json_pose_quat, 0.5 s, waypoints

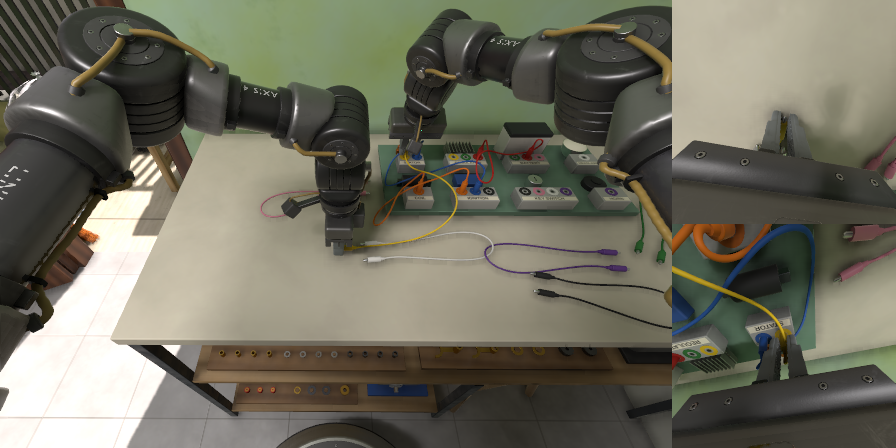R 745 -166 73, 35 0 -94, 0 100 0, 11. L 504 -4 13, 0 0 -100, 100 -1 0, 11. Base. Camera 126 0 534, 64 0 -77, 0 -100 0
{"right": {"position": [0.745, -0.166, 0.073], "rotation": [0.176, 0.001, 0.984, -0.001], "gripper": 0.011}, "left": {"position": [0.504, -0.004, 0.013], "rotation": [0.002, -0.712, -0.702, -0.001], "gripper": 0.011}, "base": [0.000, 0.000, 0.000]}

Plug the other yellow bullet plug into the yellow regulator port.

{"right": {"position": [0.739, -0.167, 0.090], "rotation": [0.174, 0.001, 0.985, -0.002], "gripper": 0.026}, "left": {"position": [0.531, -0.015, 0.095], "rotation": [-0.103, -0.711, -0.682, 0.138], "gripper": 0.000}}
